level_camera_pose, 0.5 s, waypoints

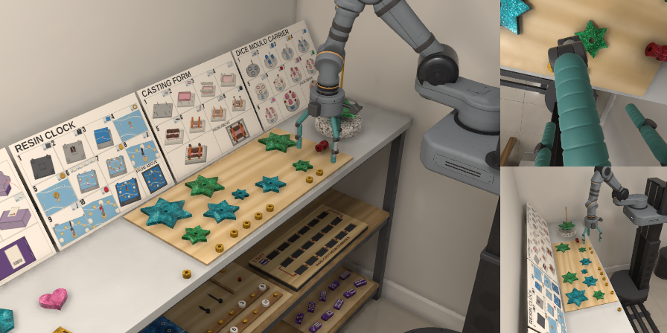R 228 979 1701, 0 100 1, -33 -1 94, 128. Base. Camera 1075, 0 52 85, 100 -1 0
R557745675500600501467499594128 B500500500

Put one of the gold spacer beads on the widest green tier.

R557745674500600500467499594128
